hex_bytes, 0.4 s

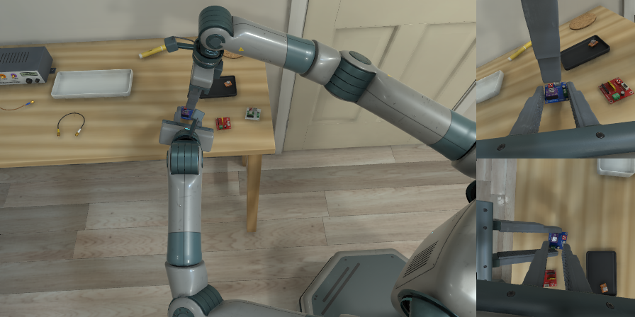R -137 757 632, -32 95 5, 6 -3 100, 24. L -154 813 629, -10 48 87, 96 27 -4, 41. Camera 865, -1 86 51, 100 2 0

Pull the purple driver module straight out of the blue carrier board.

8117EC91D8017DE7F5D038048017FC80780281DC01
